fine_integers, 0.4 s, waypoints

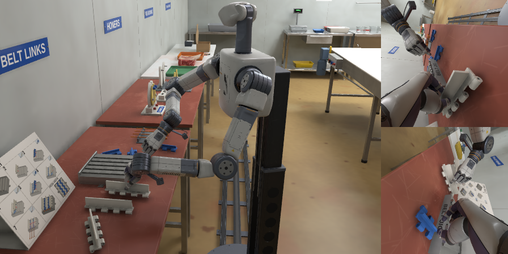R 483 -79 68, 49 -25 -83, 46 89 0, 9, tips 15 29 125, 15 64 125, 6 44 75, -10 40 66, -22 39 59. L 589 143 45, 54 -23 -81, 38 92 0, 0, tips 15 -38 125, 16 -54 126, 6 -44 72, -10 -40 63, -21 -39 57. Base. Camera 610 1558 848, -19 -91 -36, -98 20 0
48256,-7941,6751,6087,24915,-1815,949,1481,2927,12463,1507,6389,12542,624,4363,7455,-1009,4025,6587,-2171,3920,5930,58860,14259,4544,4913,24757,-1649,0,1503,-3809,12451,1631,-5444,12612,624,-4376,7157,-976,-4015,6346,-2146,-3925,5695,0,0,0

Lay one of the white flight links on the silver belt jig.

48237,-7947,6763,6086,24911,-1816,978,1487,2917,12465,1474,6452,12549,624,4348,7460,-1019,4041,6517,-2080,3870,5950,61051,11092,10971,4573,24872,-1719,0,1584,-4636,12184,1769,-4547,12320,625,-4383,6665,-972,-4016,5885,-2067,-4023,5389,-7,-13,1
